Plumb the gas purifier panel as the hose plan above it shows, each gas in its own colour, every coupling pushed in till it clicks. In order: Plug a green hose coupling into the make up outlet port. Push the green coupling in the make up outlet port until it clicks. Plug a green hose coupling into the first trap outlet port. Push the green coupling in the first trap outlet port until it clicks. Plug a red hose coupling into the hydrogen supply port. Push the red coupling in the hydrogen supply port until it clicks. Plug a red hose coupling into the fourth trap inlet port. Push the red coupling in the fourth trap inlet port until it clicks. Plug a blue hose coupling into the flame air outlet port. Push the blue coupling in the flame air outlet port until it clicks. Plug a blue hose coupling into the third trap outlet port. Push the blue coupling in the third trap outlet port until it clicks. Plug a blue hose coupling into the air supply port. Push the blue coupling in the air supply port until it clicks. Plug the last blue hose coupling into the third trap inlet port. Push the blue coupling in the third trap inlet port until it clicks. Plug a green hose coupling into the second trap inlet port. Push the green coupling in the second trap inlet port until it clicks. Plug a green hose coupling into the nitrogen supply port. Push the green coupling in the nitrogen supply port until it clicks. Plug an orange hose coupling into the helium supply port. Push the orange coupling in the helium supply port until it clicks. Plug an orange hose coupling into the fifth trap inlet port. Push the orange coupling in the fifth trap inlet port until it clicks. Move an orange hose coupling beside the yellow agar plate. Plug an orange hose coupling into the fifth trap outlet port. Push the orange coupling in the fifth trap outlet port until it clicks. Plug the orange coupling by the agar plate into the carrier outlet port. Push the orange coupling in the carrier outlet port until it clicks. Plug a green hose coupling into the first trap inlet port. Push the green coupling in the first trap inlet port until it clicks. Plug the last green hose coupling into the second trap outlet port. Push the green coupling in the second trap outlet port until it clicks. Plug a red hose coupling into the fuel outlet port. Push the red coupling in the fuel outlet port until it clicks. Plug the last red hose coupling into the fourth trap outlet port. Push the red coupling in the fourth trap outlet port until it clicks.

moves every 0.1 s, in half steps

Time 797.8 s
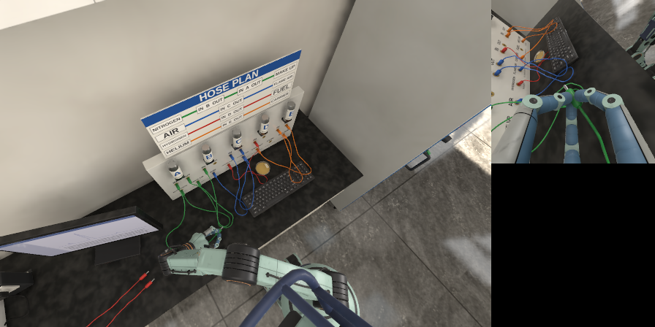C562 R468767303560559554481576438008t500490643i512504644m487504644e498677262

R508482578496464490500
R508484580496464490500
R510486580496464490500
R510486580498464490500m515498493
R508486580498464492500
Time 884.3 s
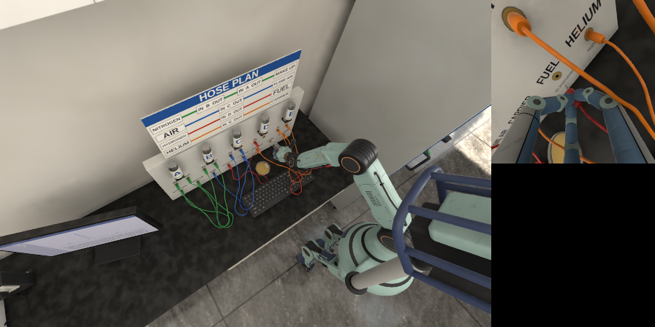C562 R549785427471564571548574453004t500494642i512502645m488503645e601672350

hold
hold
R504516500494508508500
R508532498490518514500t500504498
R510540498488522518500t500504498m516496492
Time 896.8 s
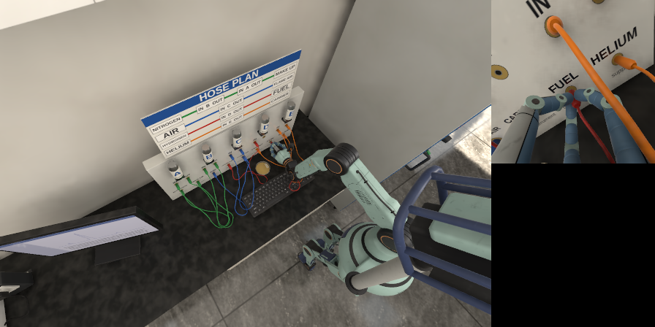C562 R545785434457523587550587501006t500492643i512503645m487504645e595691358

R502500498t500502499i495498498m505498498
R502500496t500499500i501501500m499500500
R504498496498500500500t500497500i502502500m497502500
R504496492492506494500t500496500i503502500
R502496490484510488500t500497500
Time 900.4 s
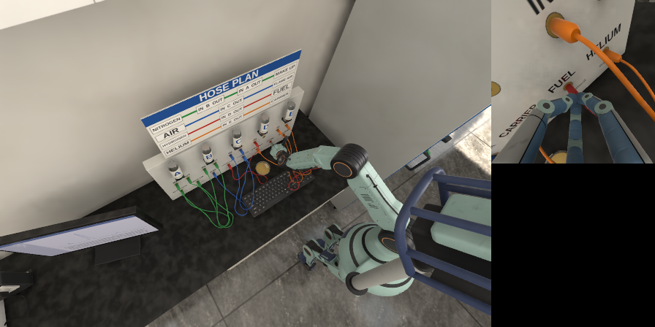C562 R544783432483559579562568462000t500499647i506510650m493510650e595678349

Rt500505497
hold
hold
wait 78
R496500506t500504498i487488492m512489493
R504500494t500495499i495493494m504493495
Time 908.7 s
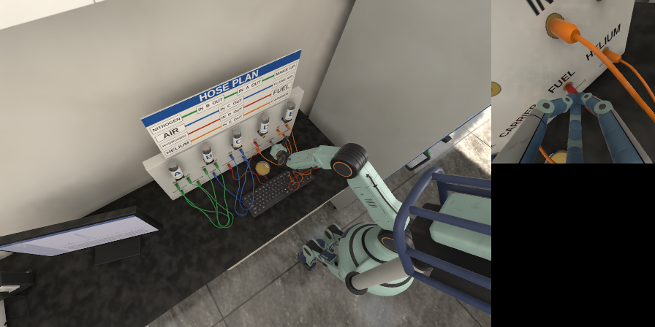C562 R544782432483559579562569462000t500499646i506509650m493509650e595677349

R510494482t500485500i507500496m494500497
R516486474t500482500i513504497m488504498
R518478472i513505499
R516474476t500492500
R512470480
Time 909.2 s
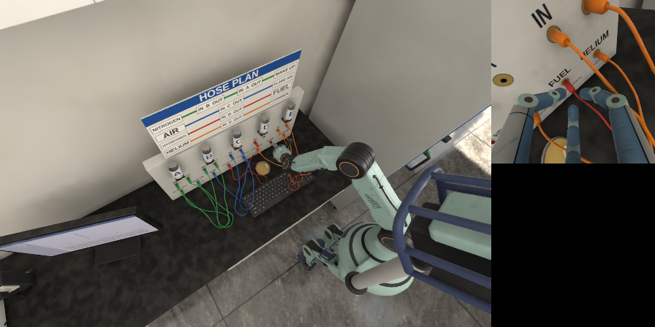C562 R548777426482557580562570464026t500479647i518511647m482511647e598671346

R510468482
R506480490
R502494498500500498500
hold
R500500500
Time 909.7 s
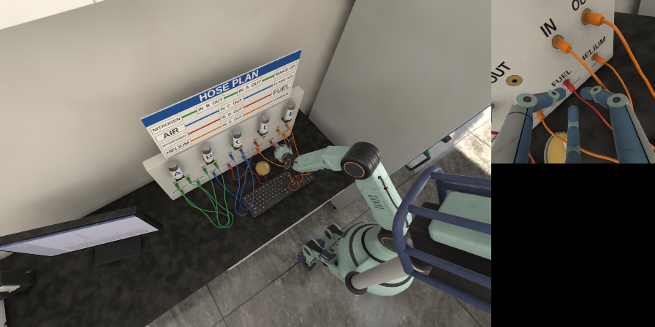C562 R549774424483557580563569464028t500478646i519511647m481511647e600667343

R502498498500502500500
R510488488500508502500
R518478480500516504500
R524476476498526506500
R528478476498532508500
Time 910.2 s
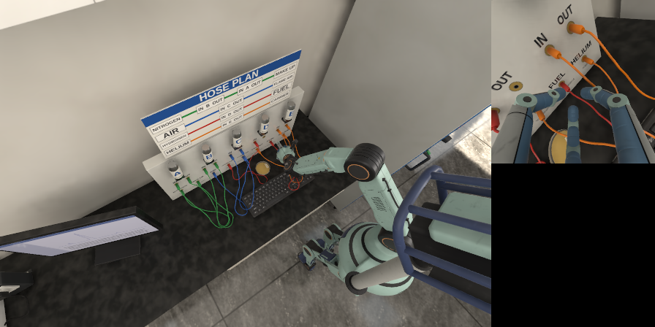C562 R553769419492558581554571455028t500478646i519511647m481511647e600664340

R532484478498534508500
R534488478498536506500
R536492480498536506500
R538494482498536508500
R540496482500536508500
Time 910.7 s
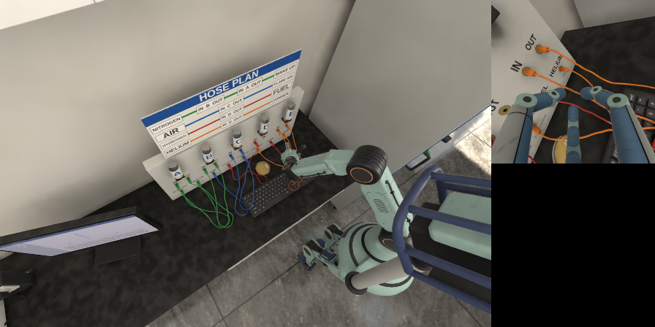C562 R564767414514559579530574439028t500478646i519511647m481511647e600661336

R544498482500536506500
R546500484500536506500
R546502486500536508500
R546504486502536508500
R548506486502536508500
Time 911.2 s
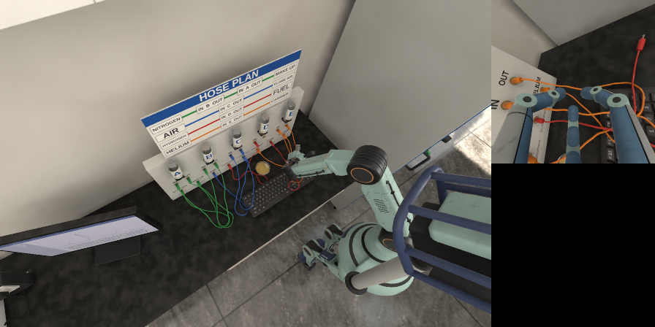C562 R577767409535561571503576435028t500478646i519511647m481511647e601661336

R550508486502536506500
R550508486502536506500
R548510488502536506500
R550512488504536506500
R548514490504536508500
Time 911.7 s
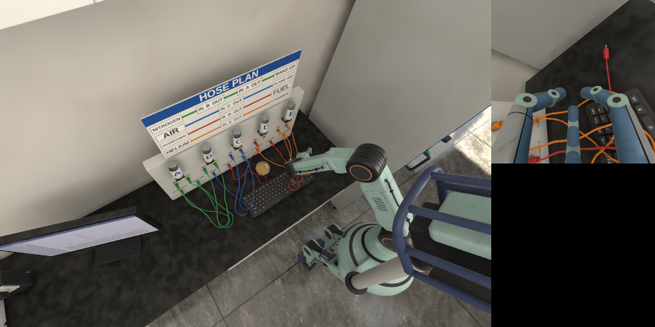C562 R590770405552562559479577439028t500478646i519511647m481511647e601662338

R546516490504536508500
R548518490504536506500
R546518492504534506500
R544520492506534506500
R542522492506536504500
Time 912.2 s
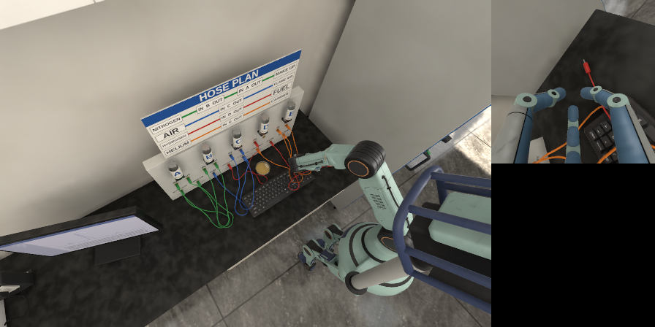C562 R605776402566563541454577456028t500478646i519511647m481511647e602665343

R540524494506536504500
R538526496506534506500
R536530496506534506500
R532534498506534504500
R530538498506530502500
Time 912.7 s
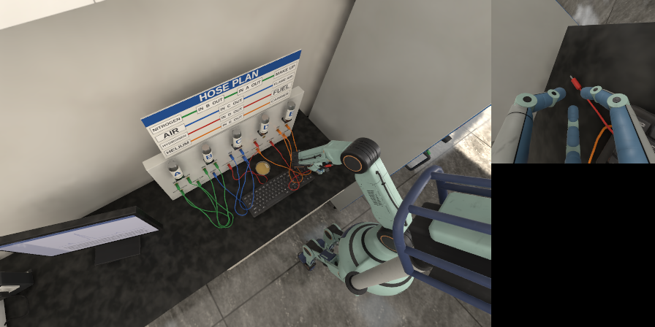C562 R615784400573564522439576479028t500478646i519511647m481511647e603671351

R528540500504526502500
R520536500502516502500
R512528500502508502500
R506516500
R502508500
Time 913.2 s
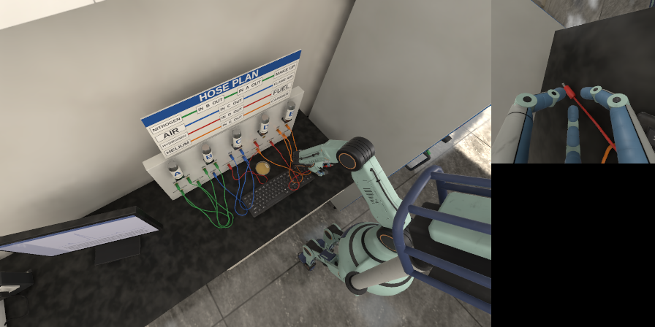C562 R619791400575565515436576487028t500478646i519511647m481511647e603677356

hold
hold
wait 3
R516510514
R532518528
R538520534
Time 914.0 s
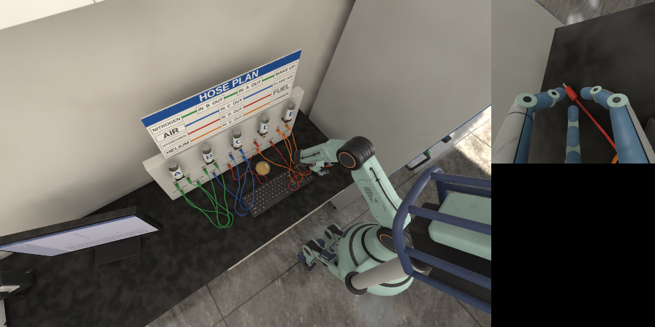C562 R621793402574565515436576487028t500478646i519511647m481511647e604679358

R536520532
R522522518
R506522504
R500518500
R500514500t500501500i499500499m501499499
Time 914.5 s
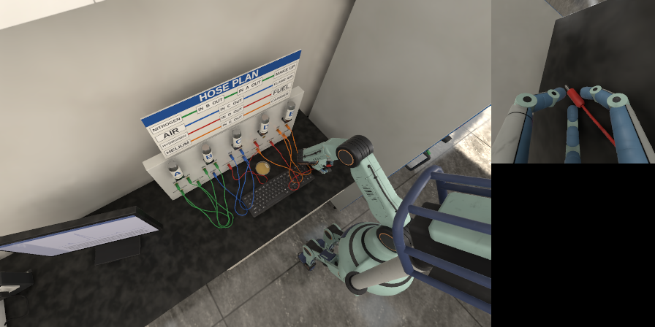C562 R627799407575565515436576487027t500478646i519509646m482509646e606683362

R500512500t500503499i495499498m505499498
R502512500t500507498i490498497m509498497
R502510500t500509496i487497495m513497495
R502508500t500508496i489498496m511498496
R502508500t500506497i490498496m510498496
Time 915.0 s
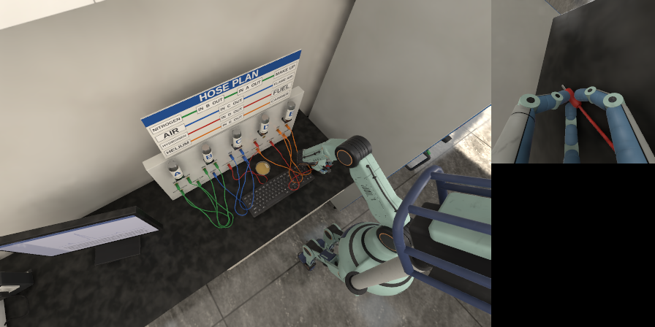C562 R627800407575565515436576487011t500486643i513503643m487503643e605685363

R502508500t500504499i490499497
R502510502m510500497
R502510502i491501497
hold
Ri490502497m510502497
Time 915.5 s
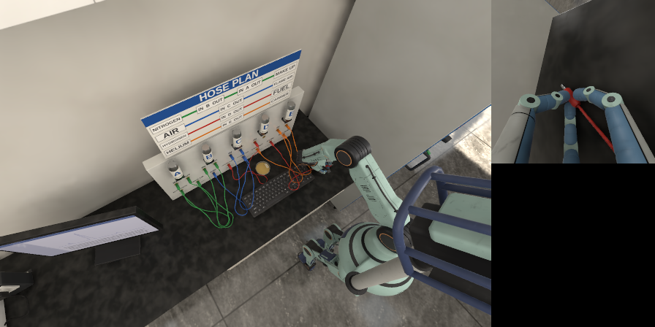C562 R627801407575565515437576487011t500486644i513501643m488501643e605685363

R502502500t500505498
R504492500
R502480502
R500468500t500502499i489499495m511498495
R500462498m511497494
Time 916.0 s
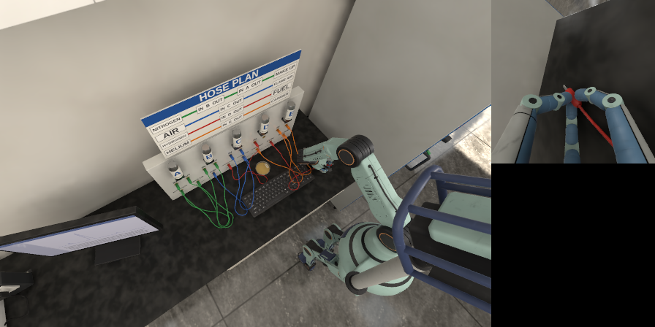C562 R627797407574565515436576487009t500489643i513504644m487504644e606682361

R500462500t500499500
R500474502
R500488500
Rm512499495
hold
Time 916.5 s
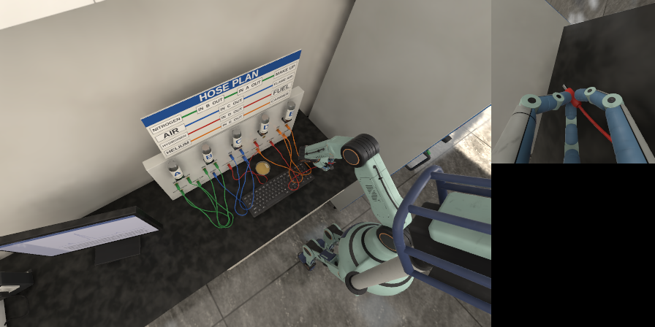C562 R627791407574565515436576487009t500488643i513504644m487503644e608677359

Rt500500501i488499495
Rt500502500i491498496m510498496
R500498500t500503499i489497495m511497495
R496480500498492498500t500504498i488497494m512497494
R490462500496484498500m513496493
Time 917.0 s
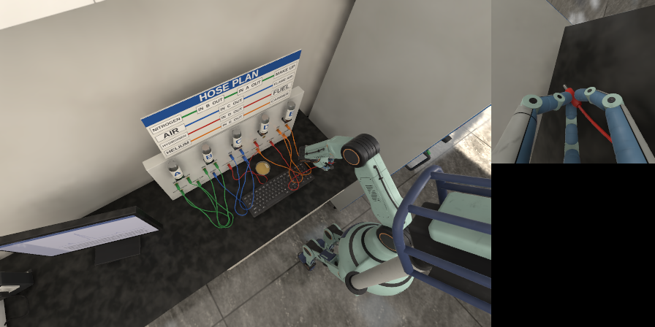C562 R627789407574565517437576485009t500490643i513504644m487504644e608676359

R482456498492476496500
R474456498490468494500t500502499
R466462496490464492500i487497494m513497493
R462466496492466492500
R458470498492466492500
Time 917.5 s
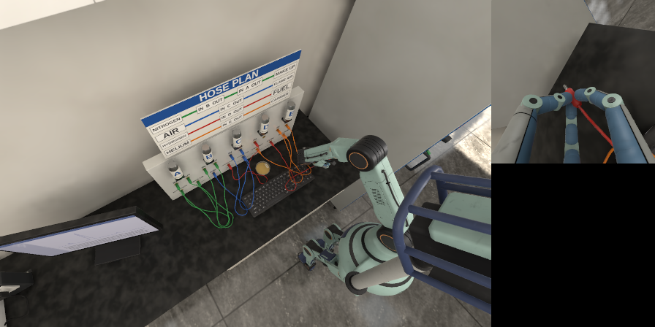C562 R619778407571563533449577462008t500490642i513504644m488504644e607667350

R452470498492466492500
R448472498492464492500
R446474498494464492500
R442476498494466490500
R438478498494466490500
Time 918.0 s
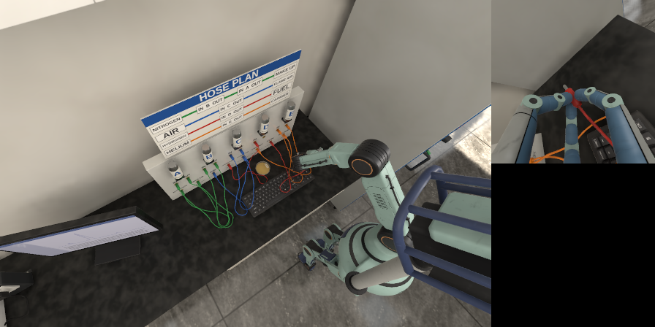C562 R604770407562560550471577443008t500490642i513504644m488504644e604663343

R434478500494464490500i487498493
R434480500494464490500
R434482500496466490500t500501499
R432484500496466490500
R430484502496464490500m514498493
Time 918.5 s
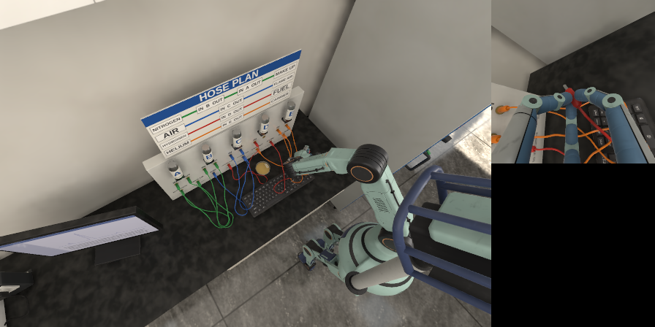C562 R586765407548558566500575434008t500490642i513504644m488503644e601661337

R430484504498464490500i487498494
R434486504498466488500
R434488504498464488500
R432490506498464490500
R434490506500466490500
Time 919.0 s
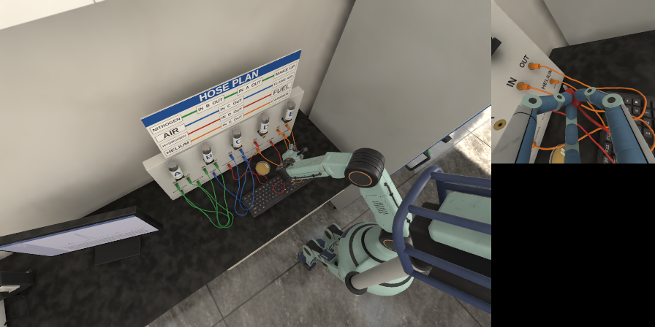C562 R566761409530555578530572437008t500490642i513504644m488504644e598662333

R438492508500464490500
R440494510500464490500
R444496512502464490500t500501500
R446498514502464488500
R448500518502464488500
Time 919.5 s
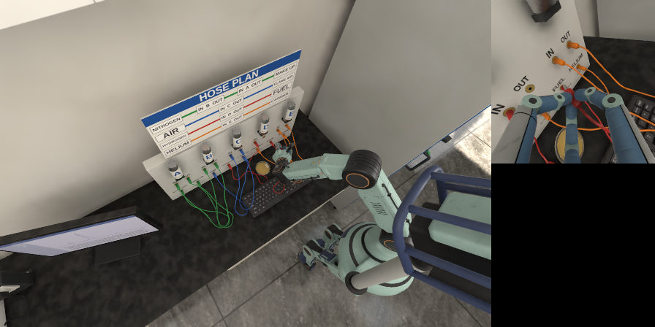C562 R549760412509552585556568452008t500490642i513504644m488504644e596663333

R452502520502466490500i486499494
R454504524502468492500i486499493
R458506528502474494500
R470508526502484496500
R482508520502490498500
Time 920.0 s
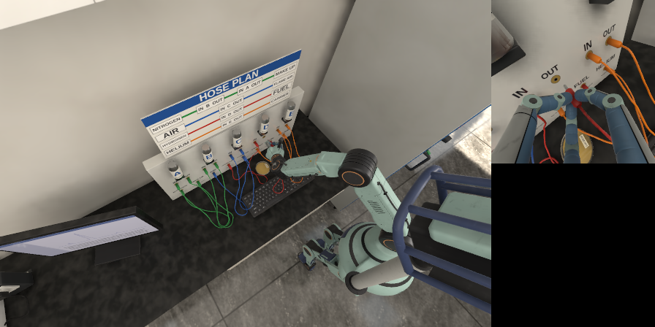C562 R537761419492551586571563470008t500490642i513504644m488504644e595666336

R490504514
R496502506
hold
R500500502
hold
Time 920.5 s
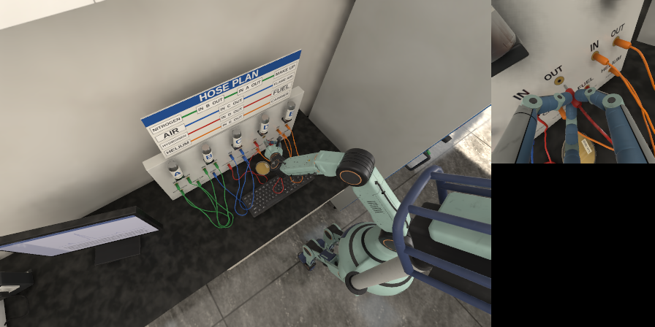C562 R535761421490550586572563472008t500490642i513504644m488504644e594668337

R500500500m515498493
hold
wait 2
R494502508500496500500
R488502514500494500500
R488502514
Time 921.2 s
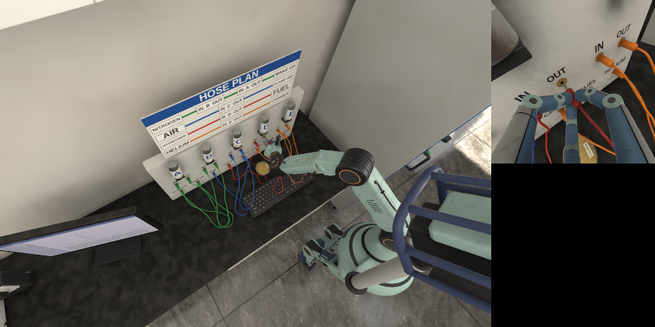C562 R534762423488550586573563473008t500490642i513504644m488504644e594668338

R492502510m515499492
R494500508
R496498506
R498500504
R498500504i485499493
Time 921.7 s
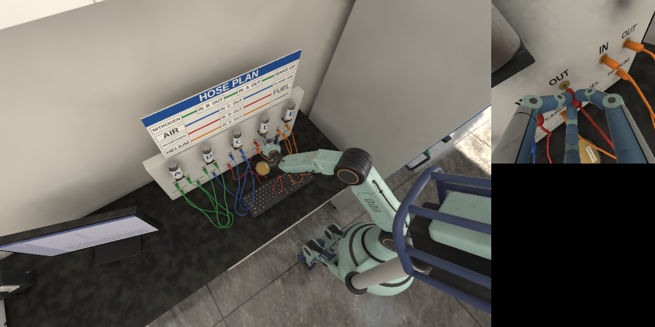C562 R532762425487550585573563473008t500490642i513504644m488504644e593670339

hold
hold
hold
R498500502t500502499i483496491m518496490
R496500504t500503499m519496490
R496500506i482496490
